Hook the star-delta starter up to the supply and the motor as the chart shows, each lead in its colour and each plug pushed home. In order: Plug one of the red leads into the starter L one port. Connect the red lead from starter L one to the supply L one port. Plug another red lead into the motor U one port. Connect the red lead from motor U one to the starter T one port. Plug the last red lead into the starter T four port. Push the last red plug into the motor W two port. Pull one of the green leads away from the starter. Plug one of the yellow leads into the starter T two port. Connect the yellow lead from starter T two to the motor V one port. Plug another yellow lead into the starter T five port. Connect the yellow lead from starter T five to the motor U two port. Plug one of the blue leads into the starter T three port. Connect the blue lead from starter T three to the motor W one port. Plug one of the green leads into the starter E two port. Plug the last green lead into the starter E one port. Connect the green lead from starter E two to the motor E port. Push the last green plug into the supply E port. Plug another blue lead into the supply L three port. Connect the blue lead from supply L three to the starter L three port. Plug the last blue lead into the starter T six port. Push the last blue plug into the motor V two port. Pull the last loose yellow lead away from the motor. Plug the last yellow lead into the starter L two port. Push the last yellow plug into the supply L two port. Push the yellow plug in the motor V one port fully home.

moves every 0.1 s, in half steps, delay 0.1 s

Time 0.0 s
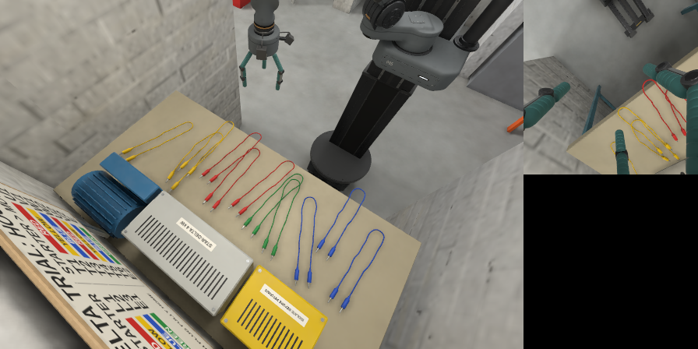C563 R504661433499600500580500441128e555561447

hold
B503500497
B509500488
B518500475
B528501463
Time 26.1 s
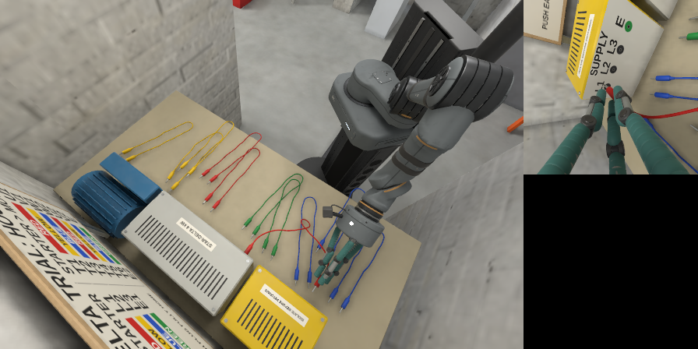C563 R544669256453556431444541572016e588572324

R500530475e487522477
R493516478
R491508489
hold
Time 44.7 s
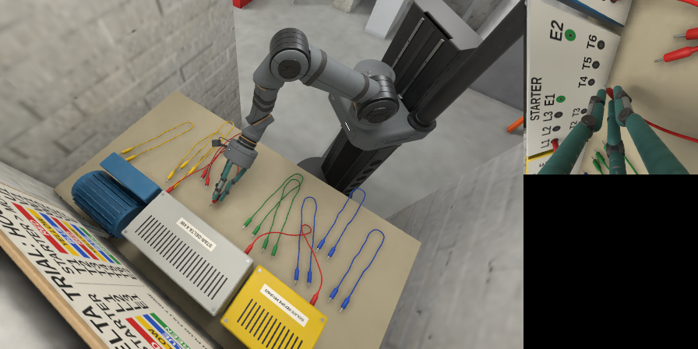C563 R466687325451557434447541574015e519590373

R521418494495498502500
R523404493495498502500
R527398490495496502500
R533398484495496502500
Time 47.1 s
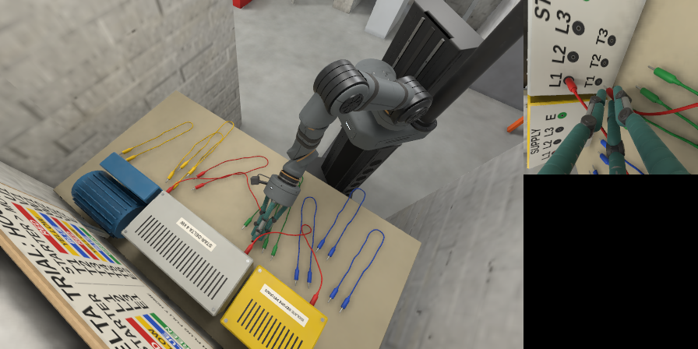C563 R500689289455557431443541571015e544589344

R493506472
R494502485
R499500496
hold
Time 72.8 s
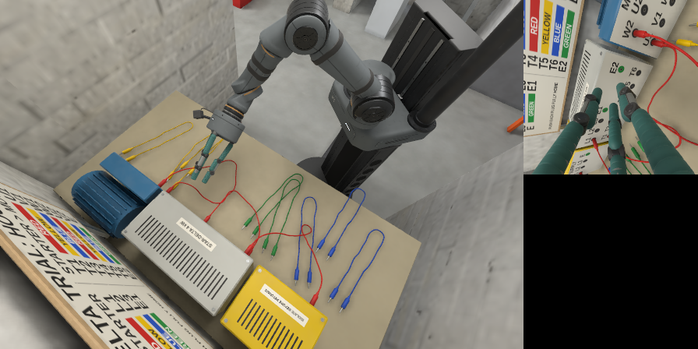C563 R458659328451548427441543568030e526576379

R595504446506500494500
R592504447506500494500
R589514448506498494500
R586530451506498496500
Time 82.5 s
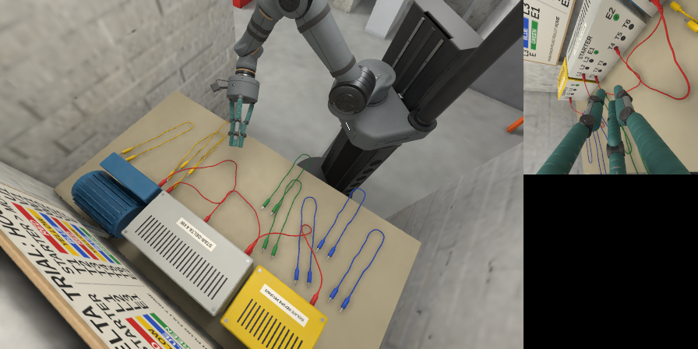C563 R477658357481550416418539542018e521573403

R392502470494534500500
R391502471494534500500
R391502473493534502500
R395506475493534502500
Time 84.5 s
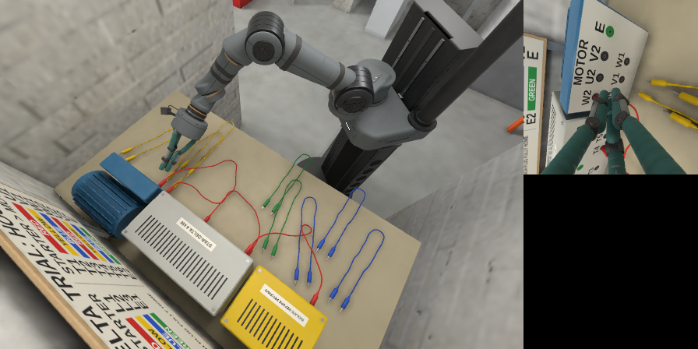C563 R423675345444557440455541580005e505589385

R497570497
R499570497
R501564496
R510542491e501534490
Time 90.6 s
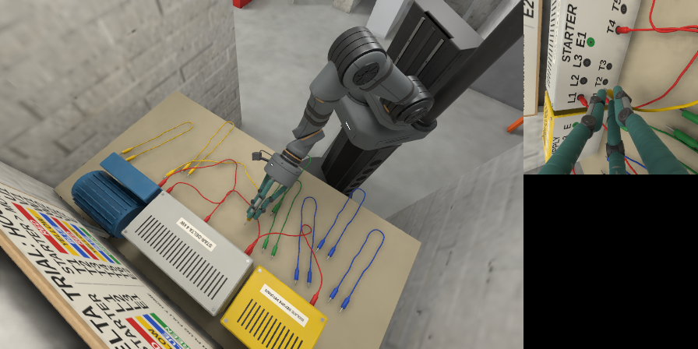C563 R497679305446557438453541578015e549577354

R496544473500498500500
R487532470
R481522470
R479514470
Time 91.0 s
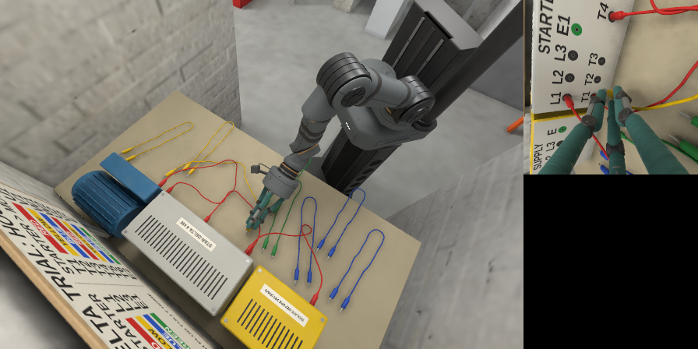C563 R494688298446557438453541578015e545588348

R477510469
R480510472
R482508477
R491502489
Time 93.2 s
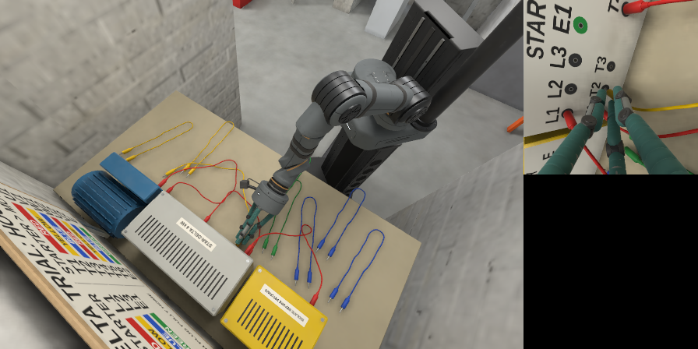C563 R488690288446557438453541578015e543592341

R497500497496500505500
R496500494494500504500
R494498494492500506500
R494498494492500506500
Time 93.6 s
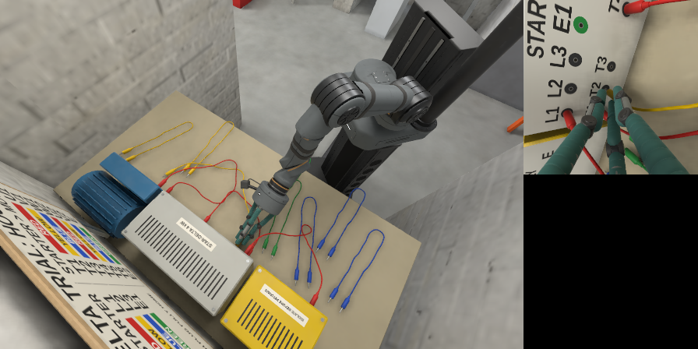C563 R487690288445553436452542577015e543595342

R496498494492502506500
R496498494492502506500
R494498494494500506500
R492496493494498506500
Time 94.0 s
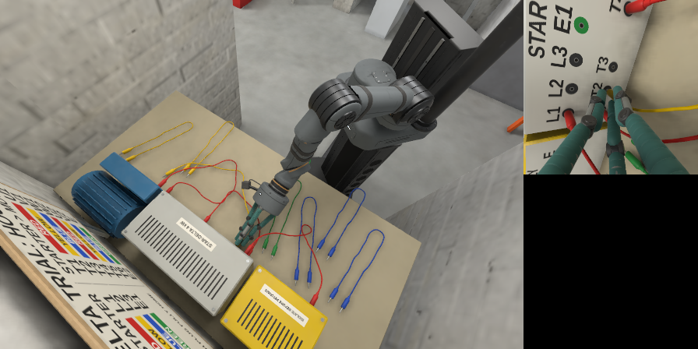C563 R487690287443549434451544575015e543597342

R491496490491500508500
R487496483
R484498478
R484498478
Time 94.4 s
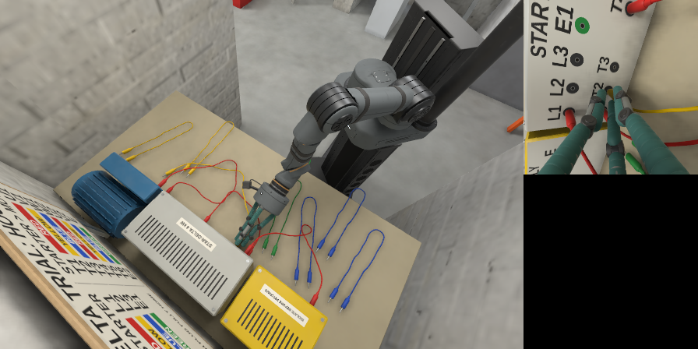C563 R487690287442545432450545573015e542600341

hold
R496498494
R499498502497500503500
hold
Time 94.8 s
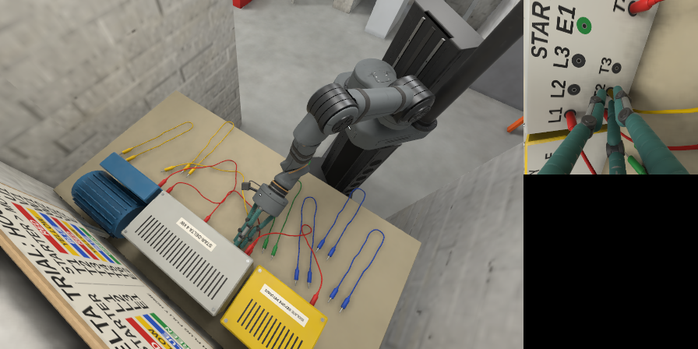C563 R486690286442544432449545573015e542600341

R499500502
hold
hold
R499498502500500500514
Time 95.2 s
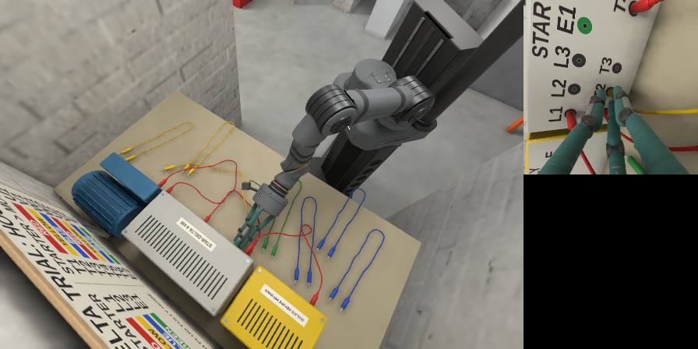C563 R486690286441543431449546573015e542601342

R499498502500500500508
hold
hold
R506500506
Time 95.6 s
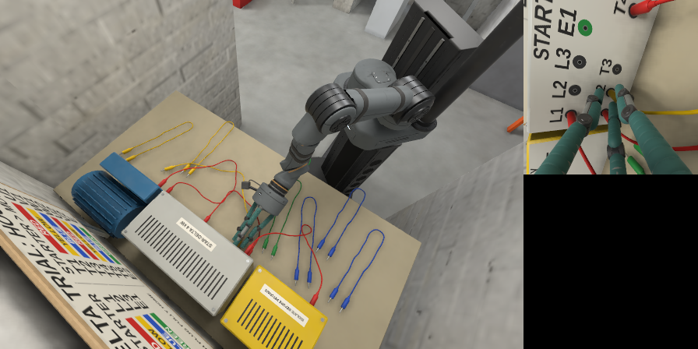C563 R486690286441543431449546573024e542601342

R515494518
R523490531
R529488539
R535486546
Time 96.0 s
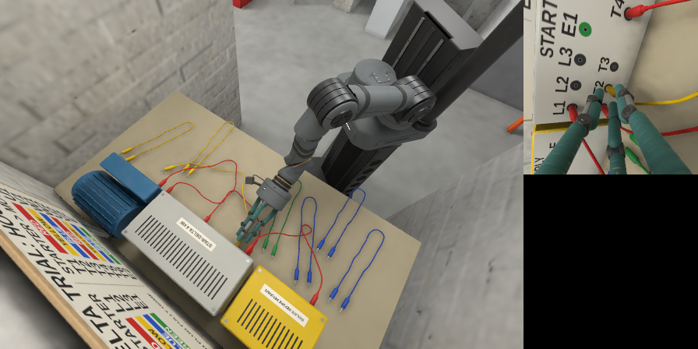C563 R491688293441543432449546573024e543598346

R540484551
R544482557
R543482559
R536472557500502500500
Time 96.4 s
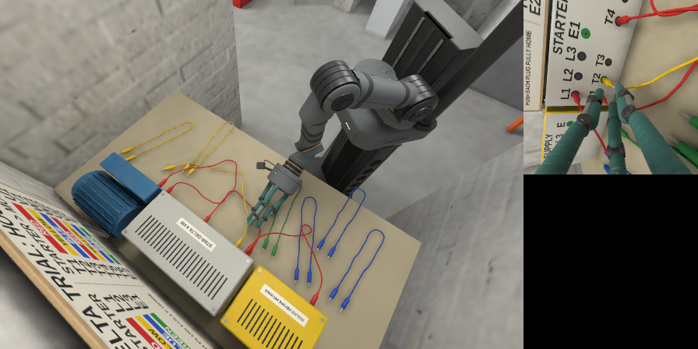C563 R500684305441543432449545573024e544593355

R522452548
R502432537501504498500
R480416527501508496500
R461416523501510496500
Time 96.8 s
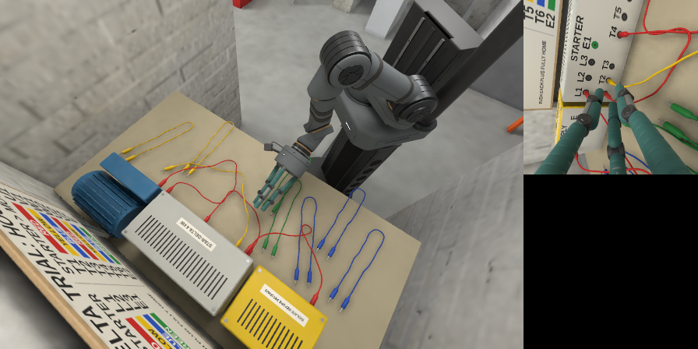C563 R501670314439544435452545575024e550579362

R439428530503510499500
R424450537502510501500
R411474544500510500500
R405490548498510499500
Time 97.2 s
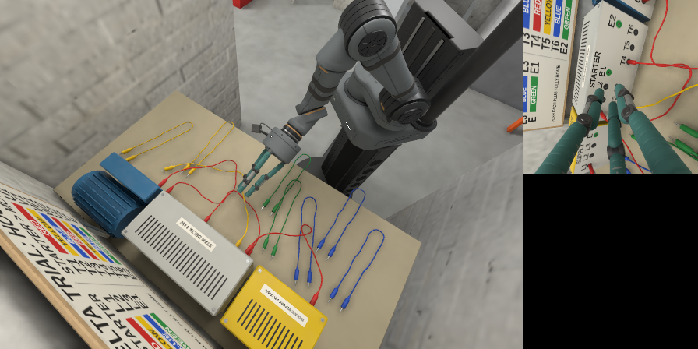C563 R488659320435546440458545579024e553569365

R407498549499510502500
R410500548499510502500
R410500548499510502500
R407500549500510500500
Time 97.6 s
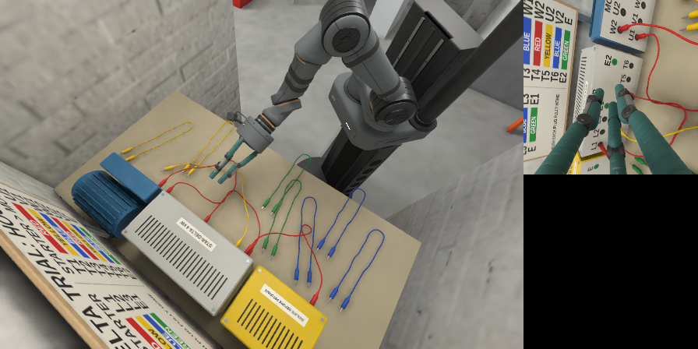C563 R465659332430545445465545582024e541572371

R407498549500510500500
R407500549499512502500
R410502548499512502500
R412514546502512501500
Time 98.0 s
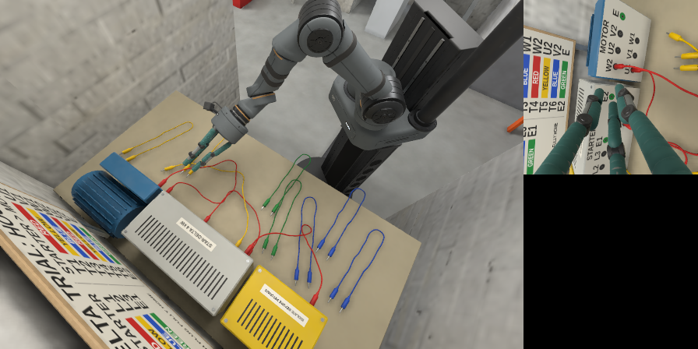C563 R444659343426545450471545584024e530576376

R416532543503512499500
R426552538503512497506
R438572532507512492500e455558502
R454582524508510490500
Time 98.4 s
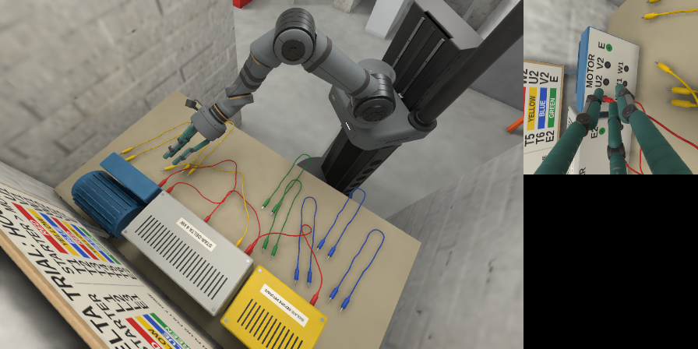C563 R429668351424548457478544587028e521583378

R469582517508510490500
R479572512505510491500
R487554508504508493500
R492534504
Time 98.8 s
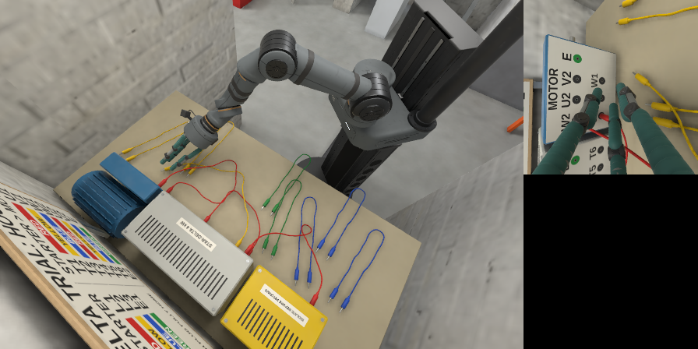C563 R422684355425556464487542590030e513595378

hold
R500502500
hold
hold
R494516511501502498500
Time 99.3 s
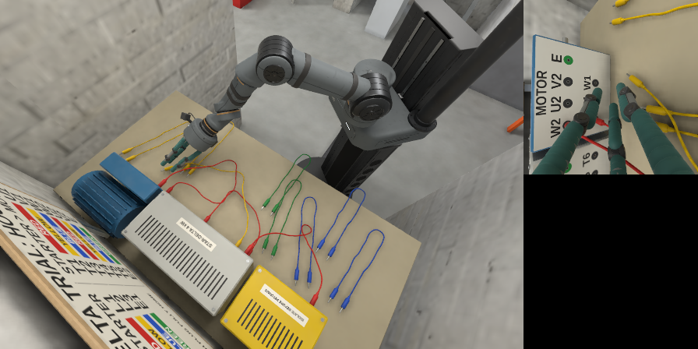C563 R421687355425556465489541591030e511598377

R488530521501504498500
R483544524500504500500
R481552519
R486546510500502500500
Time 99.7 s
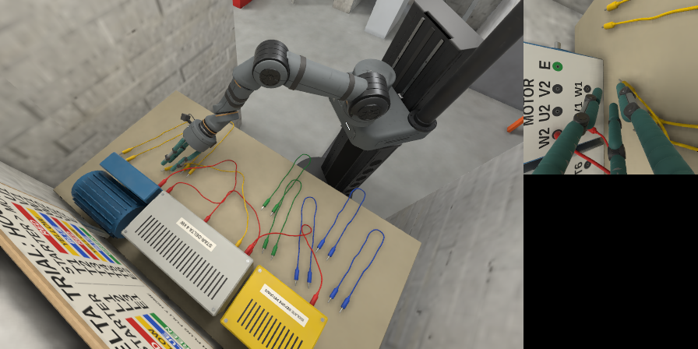C563 R419693359425557467491541591030e508603379

R491536501500502500494
R496518499
R500508500
hold
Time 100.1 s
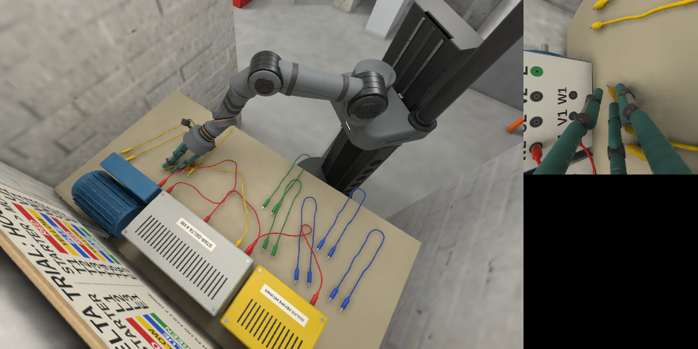C563 R417700360424557467491541591023e506610380

hold
R496506499500500500490
R496506499500500500490
R496504499500500500480
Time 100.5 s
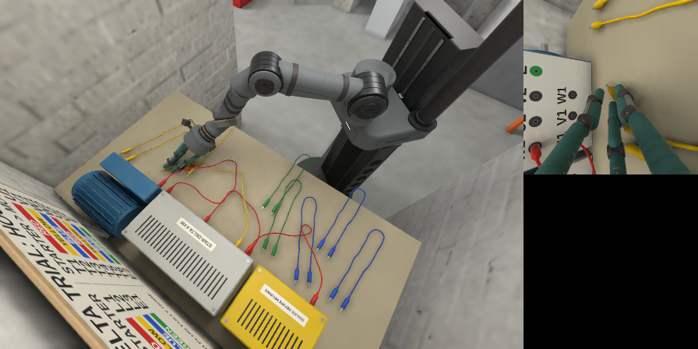C563 R417700360424557467491541591020e506610380

R498504499
hold
hold
R500500500
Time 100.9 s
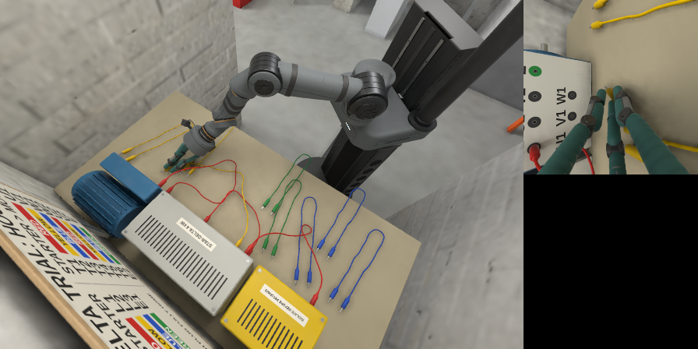C563 R416701360424556467491541591016e506611380

R504490501
R506478502
R509464503
R511458504
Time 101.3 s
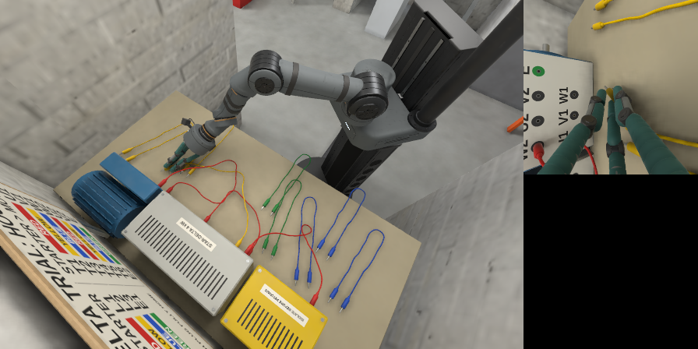C563 R417697360424557467491541591015e507606380

R510460501
R506470502
R502486501
R500496500
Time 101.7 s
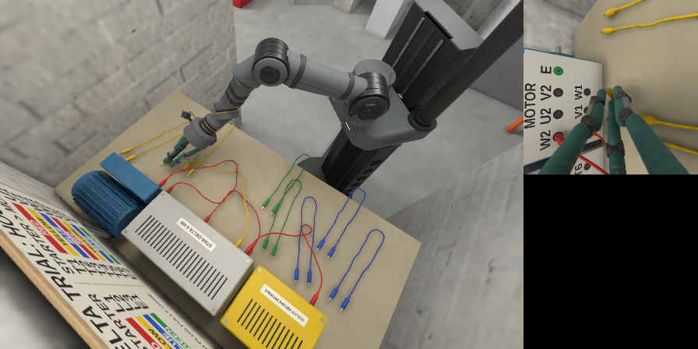C563 R419690360424557467491541591015e509600380

hold
hold
R503498499500494500500
R506496500500488500500
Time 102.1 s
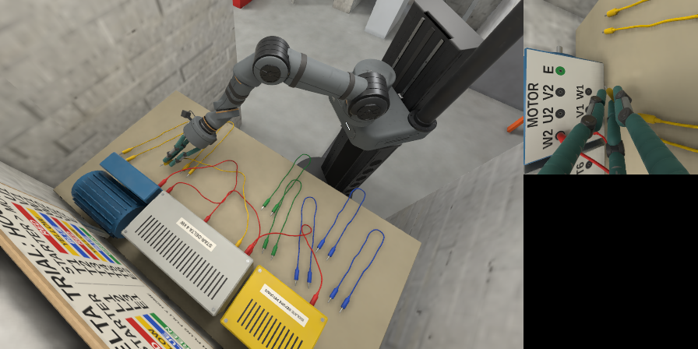C563 R419690360425557467491541591015e509600380

R511494499500482500500
R514494496500474500500
R516492495500468500500
R518490498498466499500
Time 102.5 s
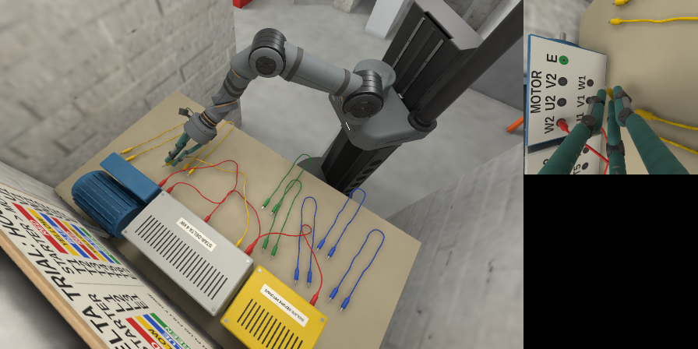C563 R422688360430557456477540589015e507598385

R518490498498466499500
R518492496500468500500
R513494492500472500500
R508494490498476499500
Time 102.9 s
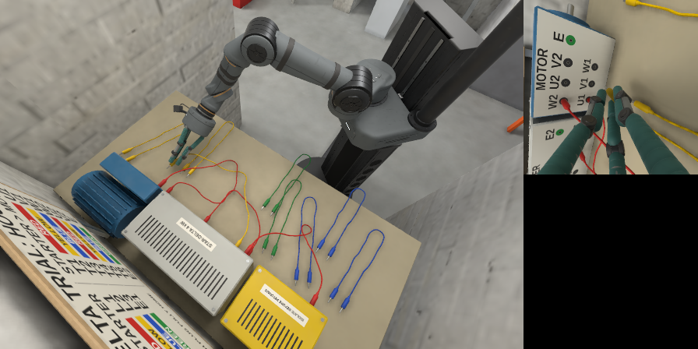C563 R426686359444557440455540580015e501597395

R503496491500478500500
R501498490500480500500
R496502482500486500500
R488506475500492500500
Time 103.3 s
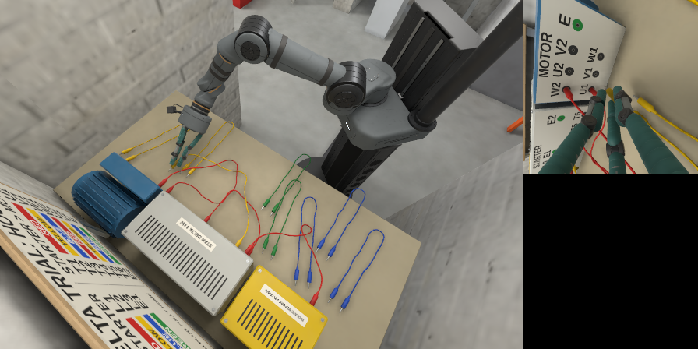C563 R426686356454557432444540572015e497599398

R481510470
R477512469
R476512471
R478512471
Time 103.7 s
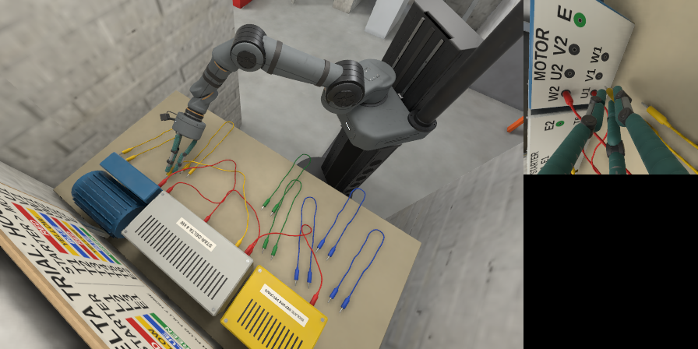C563 R421689349455557431443540571015e494603394

R479508474
R484506478
R491502489
hold
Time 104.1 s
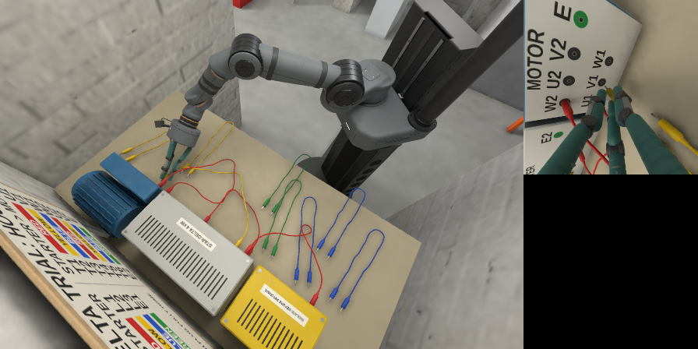C563 R418690344455557432443540571015e493606391

hold
R500500500
hold
R496502494
R492500491
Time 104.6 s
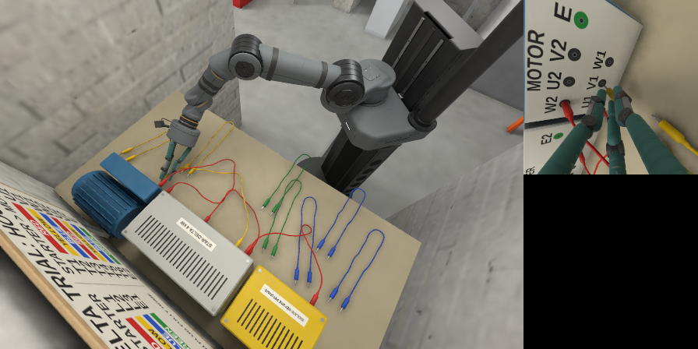C563 R418690344455557432443540572015e493606391

R491500490
R492500491
R494500492
R493500489
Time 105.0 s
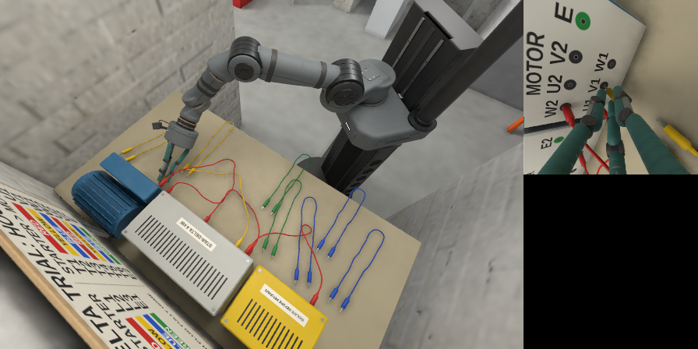C563 R416690343455557432443540571015e492607390

hold
hold
R499502496
hold
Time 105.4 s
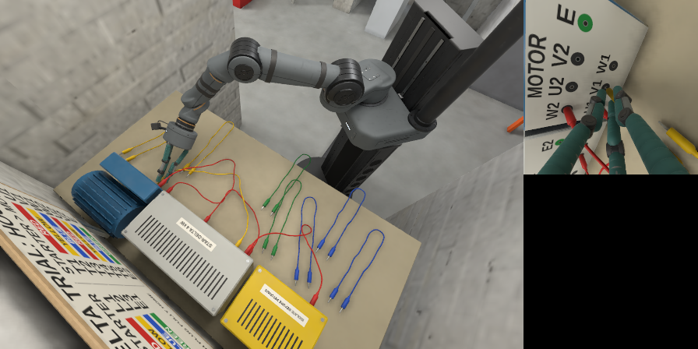C563 R415690342455557432443540572015e492607389

hold
R498502493497500501500
R495502490495500502500
R494500487494500504500
R494500487494500506500
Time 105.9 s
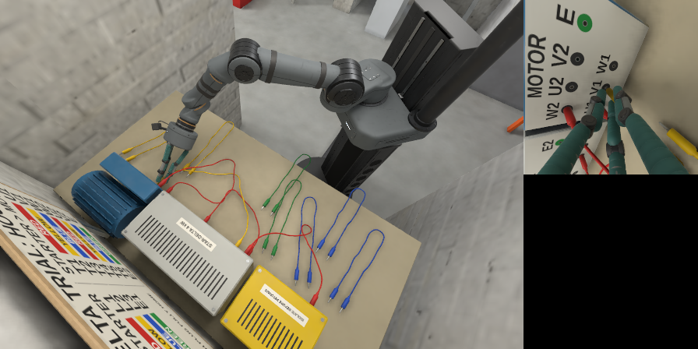C563 R415690342454555430443541571015e492609390

R494498487494500506500
R494496487494498504500
R492496480
R490496473
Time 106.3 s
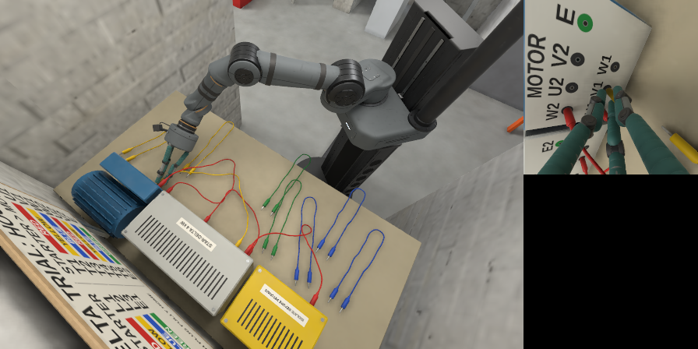C563 R415690341453552429442542569015e492611390

R490496473
R493496477
R498496489
R501496498497498503500
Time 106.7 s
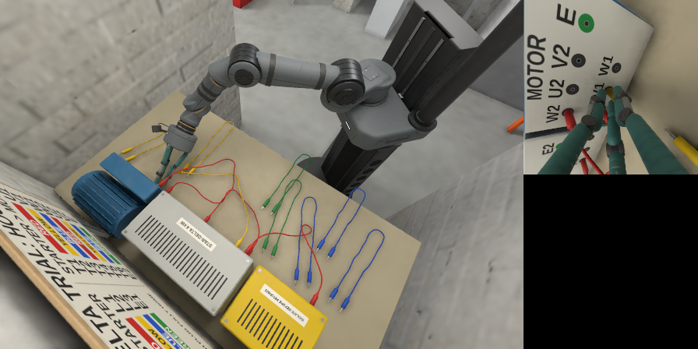C563 R414690340452552429442542570015e492611389

R502496501
hold
hold
R503496499499498502515
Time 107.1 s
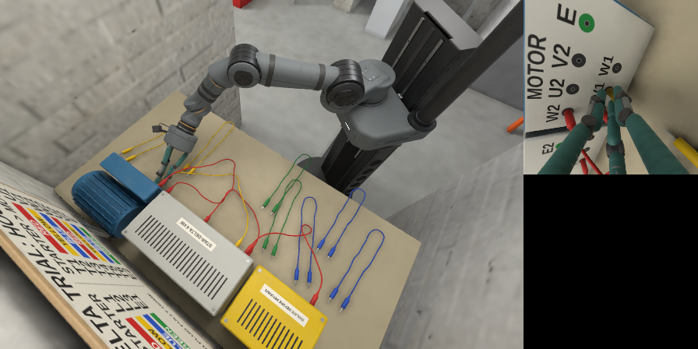C563 R414690340452551429442542569015e492612389

R503496499499498502508
hold
hold
R503500510
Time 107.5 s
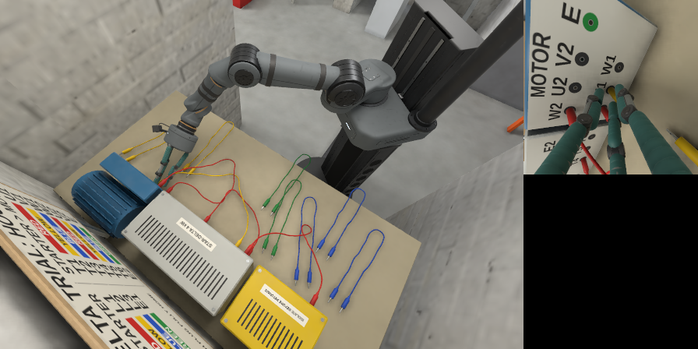C563 R414690340452550428441542569023e492611389

R513494519
R523488531
R530488536
R533486545
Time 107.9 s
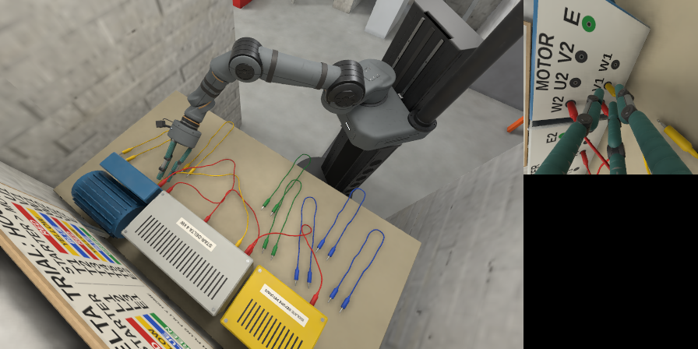C563 R419688346452550428441542569023e494607393

R538484551
R544484557
R545484560
R543474555
